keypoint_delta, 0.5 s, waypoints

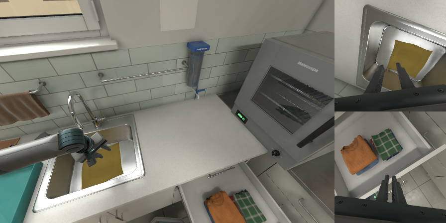R 521 862 -52, -8 94 33, 90 21 -37, 11. L -333 638 333, 0 95 32, -68 24 -69, 39. Base. Head 3 45. Camera 1669, 0 71 71, 100 0 0

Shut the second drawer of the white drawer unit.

R496523412497493512482486535 L500500500500500500500500500 B500500500
